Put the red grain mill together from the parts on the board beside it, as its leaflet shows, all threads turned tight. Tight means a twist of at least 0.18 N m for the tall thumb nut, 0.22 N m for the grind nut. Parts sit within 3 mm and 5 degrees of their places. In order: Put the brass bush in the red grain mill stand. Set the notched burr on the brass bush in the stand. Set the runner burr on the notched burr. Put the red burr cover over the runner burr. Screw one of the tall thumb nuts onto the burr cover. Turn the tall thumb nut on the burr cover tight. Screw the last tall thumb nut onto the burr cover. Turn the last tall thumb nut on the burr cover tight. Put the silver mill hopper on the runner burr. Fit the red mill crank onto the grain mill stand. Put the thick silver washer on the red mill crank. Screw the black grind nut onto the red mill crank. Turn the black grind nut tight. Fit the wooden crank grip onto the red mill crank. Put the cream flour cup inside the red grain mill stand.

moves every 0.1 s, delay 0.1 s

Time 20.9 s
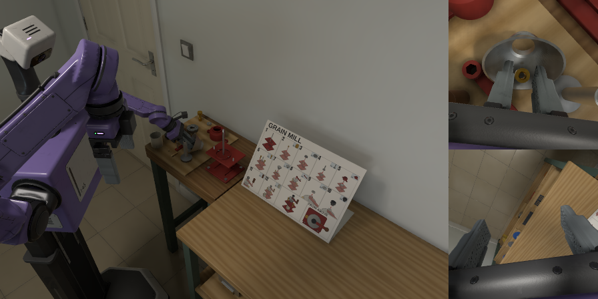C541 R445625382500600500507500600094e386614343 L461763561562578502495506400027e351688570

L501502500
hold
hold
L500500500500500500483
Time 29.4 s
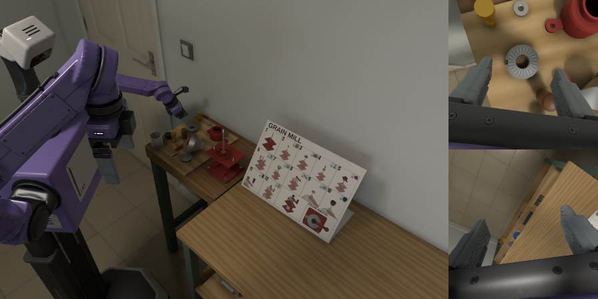C541 R445625382500600500507500600094e386614343 L454754597547587517534500406078e351680572

L510517503
L514525505
L515528506
L514526505
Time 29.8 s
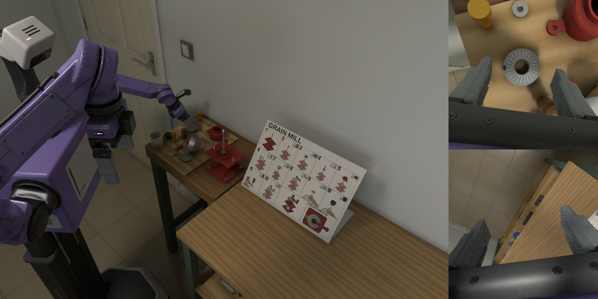C541 R445625382500600500507500600094e386614343 L457759598547587517534500406078e354681573

L511520504
L507512502
L503506501
hold
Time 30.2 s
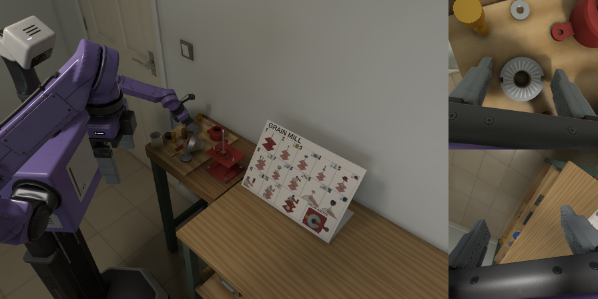C541 R446625382500600500507500600094e386614343 L461765599547587517534500406078e360682575

L500501500500500500470
hold
hold
hold
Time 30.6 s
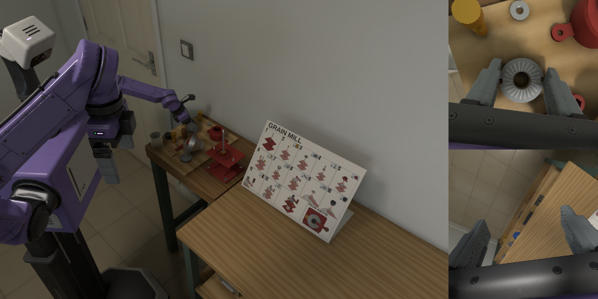C541 R445625382500600500507500600094e386614343 L461766599547587517534500406057e361682576

L500498499
L499489495
L500477488500499500500
L508466477500498500500
L516459466501496500500
L523456458501496500500
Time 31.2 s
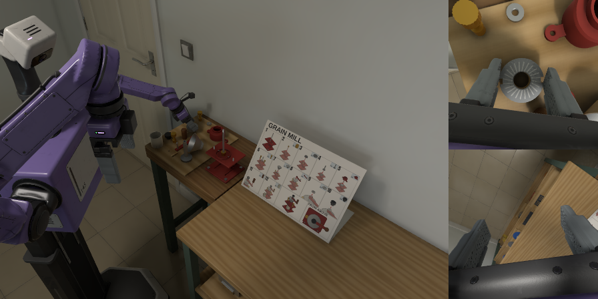C541 R446625383500600500507500600094e386614343 L461761596547587517535500406057e358682575

L527456454500495500500
L528457453500495500500
L528457453500495500500
L528457453500495500500
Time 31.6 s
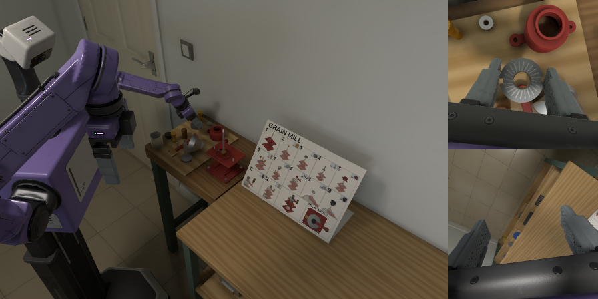C541 R446625382500600500507500600094e386614343 L469747582545587520539500408057e362680576

L528456452500495499500
L528456452500494499500
L528456452500494499500
L527457453500495500500
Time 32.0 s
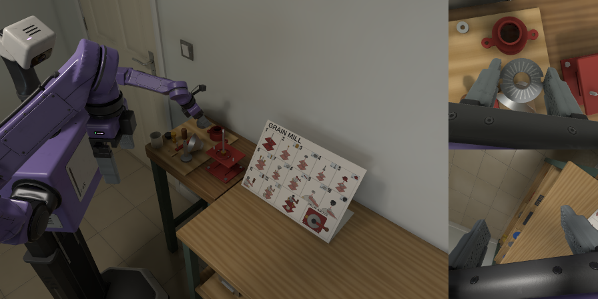C541 R445625383500600500507500600094e386614343 L478734568544587522545500411057e373678579

L528457453500495500500
L527457453500495500500
L528457452500495500500
L527457452500495500500
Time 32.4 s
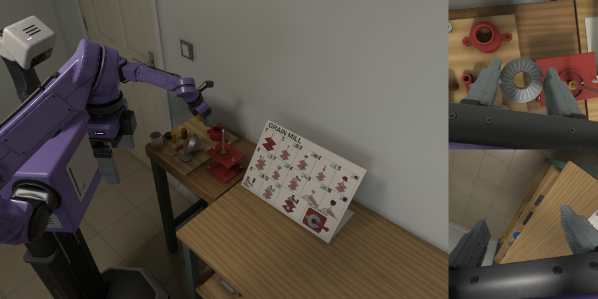C541 R446625383500600500507500600094e386614343 L486720553543587525550500413057e390674579

L528458452500495500500
L527466453500495500500
L525476456500495499500
L518495467500496499500
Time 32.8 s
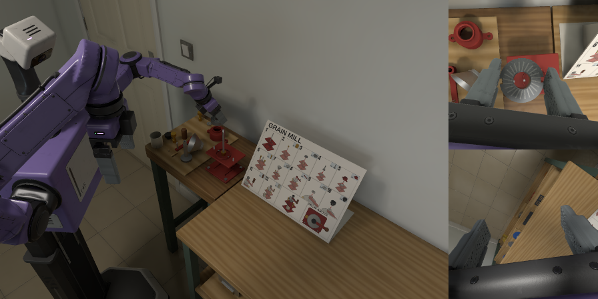C541 R446625382500600500507500600094e386614343 L495707538541587527555501416057e408667575

L511511480
L504515492
hold
L499504500
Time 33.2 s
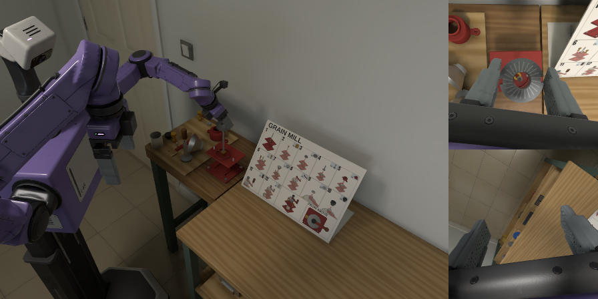C541 R446625382500600500507500600094e386614343 L500708529540587529558500418057e417665571

hold
hold
hold
L500503499
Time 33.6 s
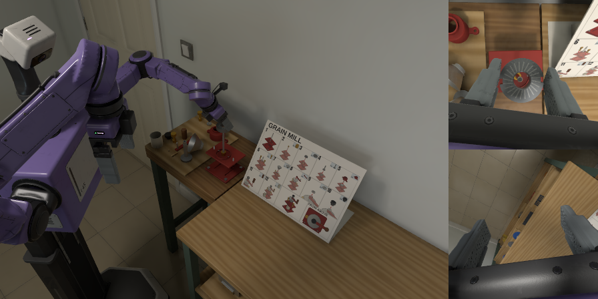C541 R445625383500600500507500600094e386614343 L500709529541587529558500418057e417665571

L500507499
L500510499
L500512500501500499500
L499516500
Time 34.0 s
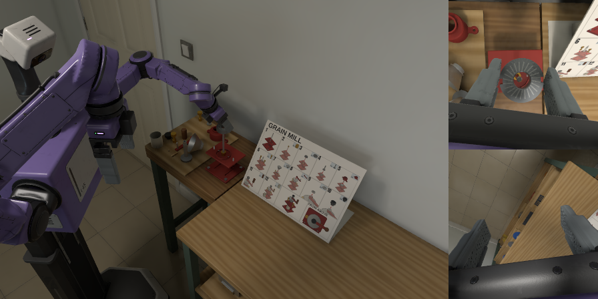C541 R446625383500600500507500600094e386614343 L500711529541587529558500418057e417666571

L499523500
L499532500500500500500e501513501
L499541500
L499547500
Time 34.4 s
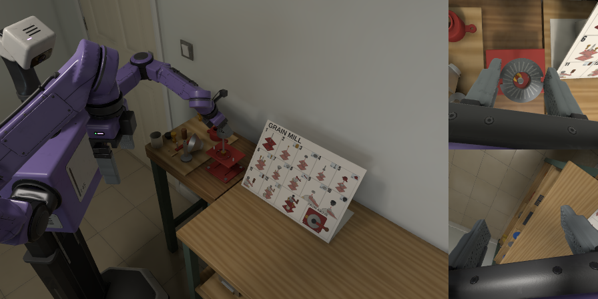C541 R445625382500600500507500600094e386614343 L500718529541586530558500418057e417667571

L499549500
L499546499
L499540499
L499531499
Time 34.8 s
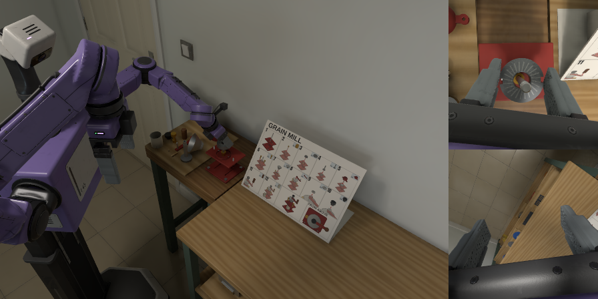C541 R446625382500600500507500600094e386614342 L500733529541586530558500419057e418672571

L499524499
L499517500
L498515500
L498516500
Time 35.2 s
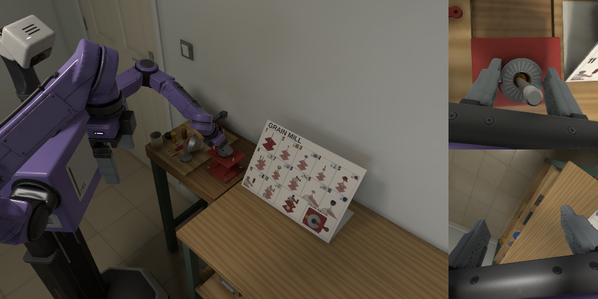C541 R445624382500600500507500600094e386614342 L500740529542586530558500418057e420674570

hold
hold
hold
L500506501
